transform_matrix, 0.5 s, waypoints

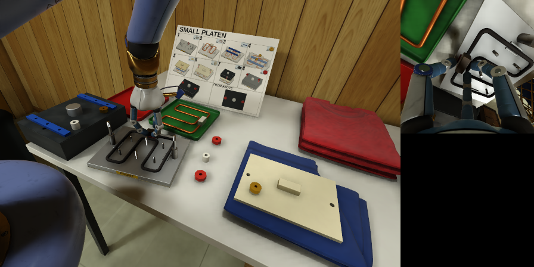R 507 54 46, 0 0 -100, -98 -19 0, 26, tips 0 -32 147, 14 8 147, -13 8 147. Camera 109 -271 416, 74 30 -60, 42 -90 7
matrix: 0.191 -0.982 0.003 0.507 -0.982 -0.191 0.000 0.054 0.001 -0.003 -1.000 0.046; gripper: 0.026; thumb: 0.000 -0.032 0.147; index: 0.014 0.008 0.147; middle: -0.013 0.008 0.147

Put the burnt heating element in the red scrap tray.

matrix: 0.191 -0.982 0.006 0.506 -0.982 -0.191 0.000 0.054 0.001 -0.006 -1.000 0.036; gripper: 0.020; thumb: 0.000 -0.028 0.147; index: 0.010 0.006 0.146; middle: -0.010 0.005 0.146
